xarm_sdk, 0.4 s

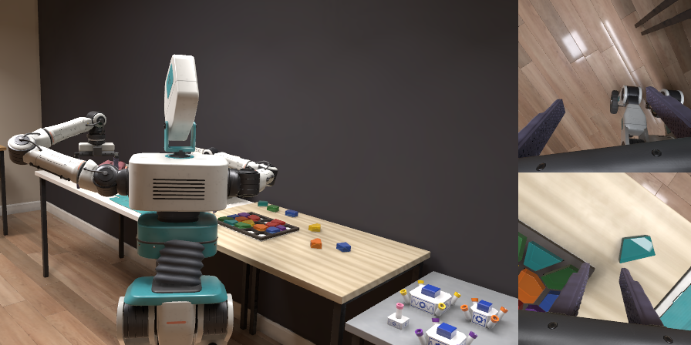R 526 -143 70, 0 -1 -100, 49 87 0, 47. L 320 320 227, 0 0 -100, 24 -97 0, 128. Base. Camera -1549 9 656, 97 -18 -19, -17 -98 5
right.set_servo_cartesian([525.6, -143.2, 69.7, -179.8, 0.3, 150.6])
right.set_gripper_position(315)
left.set_servo_cartesian([319.9, 319.7, 226.9, 179.9, -0.2, 14.0])
left.set_gripper_position(850)
base.move(0.0, 0.0, 0.0)

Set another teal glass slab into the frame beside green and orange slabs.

right.set_servo_cartesian([525.3, -96.0, 65.1, -180.1, 0.1, 190.8])
left.set_servo_cartesian([319.7, 319.8, 227.0, 179.9, -0.2, 14.0])
